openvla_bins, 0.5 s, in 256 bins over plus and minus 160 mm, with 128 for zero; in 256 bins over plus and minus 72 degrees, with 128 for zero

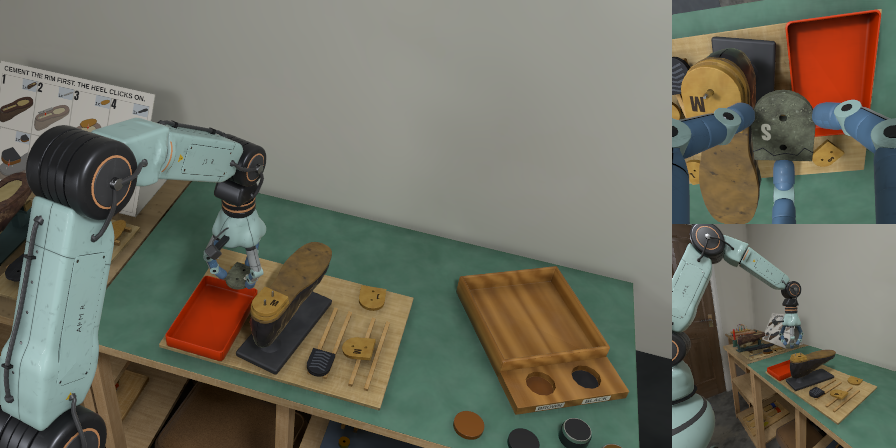R -181 90 1369, -6 78 62, -59 -53 61, 50, tips 0 -33 146, 28 16 146, -29 17 146. Base. Camera 1141, 7 -77 -63

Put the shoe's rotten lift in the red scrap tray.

81 166 191 128 122 122 64 128 128 128 128 128 128 128 128 128 128 128 128
